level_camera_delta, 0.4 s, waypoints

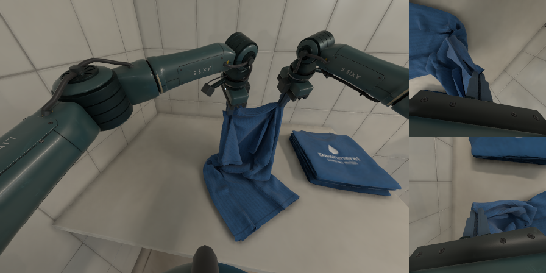R 294 224 526, 7 90 44, 23 41 -88, 4. L 87 229 470, 4 91 42, -22 -40 89, 3. Base. Head 0 36. Camera 1301, 0 59 81, 100 0 0

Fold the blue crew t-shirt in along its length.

R500500500500500500501 L500500500500500500501 B521508524 E501500
